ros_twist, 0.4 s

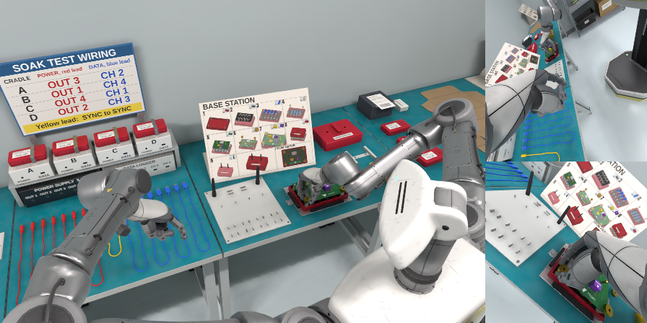R 551 -217 54, -1 1 -100, 100 -1 -1, 13, tips 16 35 134, 27 65 135, 6 64 135, -11 46 60. L 512 321 231, 0 14 -99, -6 99 14, 0, tips 27 -85 102, 31 -119 131, 6 -44 70, -11 -41 63. Base. Camera -113 455 998, 65 -40 -65, -54 -84 -1

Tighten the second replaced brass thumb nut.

right_twist: {linear: {x: 0.001, y: 0.001, z: 0.001}, angular: {x: -0.01, y: 0.00, z: -1.82}}
right_gripper: {position: 0.001}
right_thumb: {thumb_x: 0.000, thumb_y: 0.000, thumb_z: 0.000}
right_index: {index_x: 0.000, index_y: 0.000, index_z: 0.000}
right_middle: {middle_x: 0.000, middle_y: 0.000, middle_z: 0.000}
right_ring: {ring_x: 0.000, ring_y: 0.000, ring_z: 0.000}
left_twist: {linear: {x: 0.000, y: 0.002, z: -0.001}, angular: {x: 0.00, y: 0.00, z: 0.00}}
left_gripper: {position: 0.000}
left_thumb: {thumb_x: 0.000, thumb_y: 0.000, thumb_z: 0.000}
left_index: {index_x: 0.000, index_y: 0.000, index_z: 0.000}
left_middle: {middle_x: 0.000, middle_y: 0.000, middle_z: 0.000}
left_ring: {ring_x: 0.000, ring_y: 0.000, ring_z: 0.000}
cmd_vel: {linear: {x: 0.000, y: 0.000}, angular: {z: 0.000}}
